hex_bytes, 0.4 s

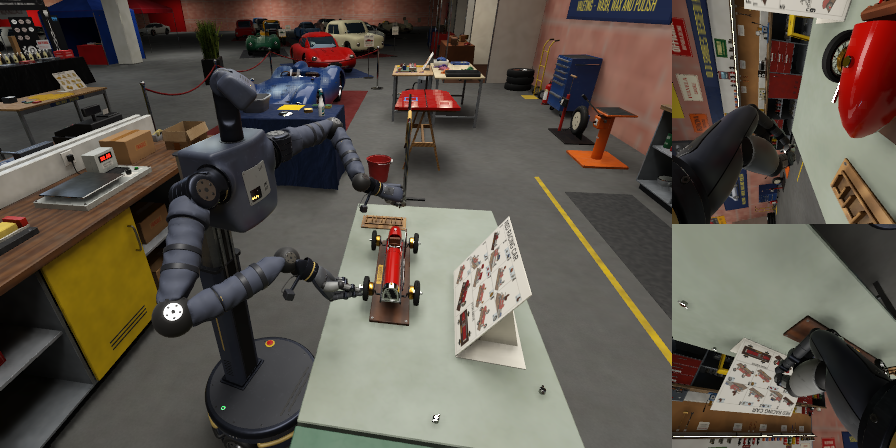R 44 693 828, 99 0 -15, 4 96 26, 0, tips 14 39 124, 18 50 125, 6 43 71, -10 40 63, -21 39 57. L 252 716 1417, 40 71 58, -89 16 42, 4, tips 15 -34 125, 16 -60 125, 6 -45 64, -10 -42 58, -22 -41 52. Base. Camera 892, -1 49 87, 100 3 0

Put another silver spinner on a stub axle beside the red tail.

800800800800800800FFF8008008008008008008008008008008008008008008008BD94F7DD8DC4C3C32FFF800800800800800800800800800800800800800800800800800800
